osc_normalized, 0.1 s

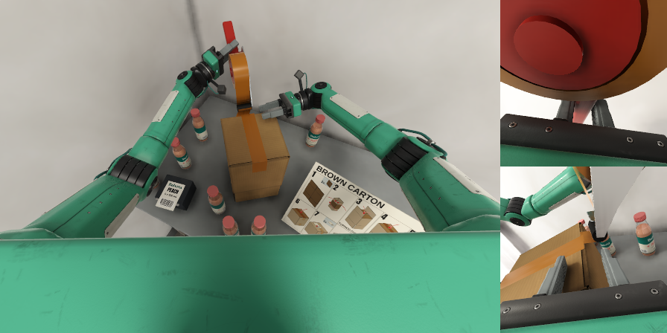R 679 -61 307, -19 97 -17, 94 13 -31, 51. L 863 40 437, 63 -73 26, 47 9 -88, 22. Base. Head -1 59. Camera 124 -1 863, 51 -1 -86, -2 -100 0

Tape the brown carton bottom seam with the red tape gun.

[0.000, 0.000, 0.000, 0.000, 0.000, 0.000, 0.08, 0.030, 0.005, -0.056, -0.012, 0.066, -0.001, 1.00, 0.000, 0.000, 0.000, 0.000, 0.000]
